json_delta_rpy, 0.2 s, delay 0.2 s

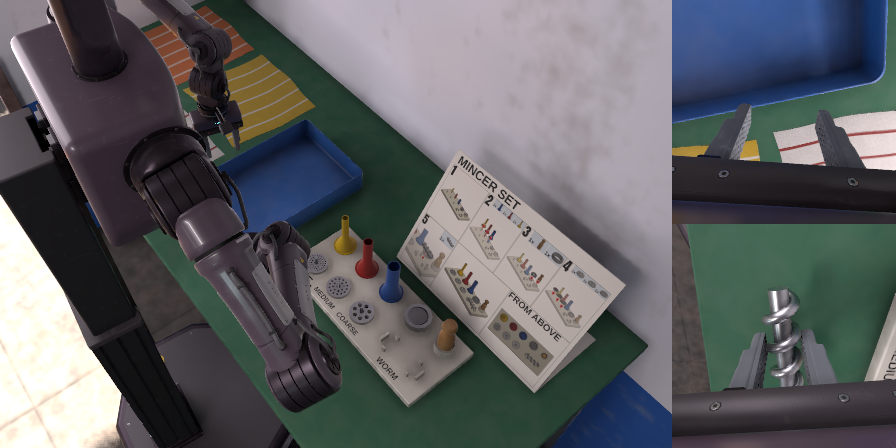R 168 -166 55, 0 0 -100, 96 26 0, 31. L 285 247 112, 0 0 -100, -98 20 0, 59. Base. Camera -53 -831 1267, 31 51 -80, 85 -53 -1

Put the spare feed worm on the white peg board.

{"right": {"position": {"x": 22.5, "y": -27.0, "z": 5.0}, "rotation": {"roll": 0.2, "pitch": -0.1, "yaw": -1.5}, "grip": 0.22}, "left": {"position": {"x": 0.3, "y": -0.1, "z": -0.1}}}
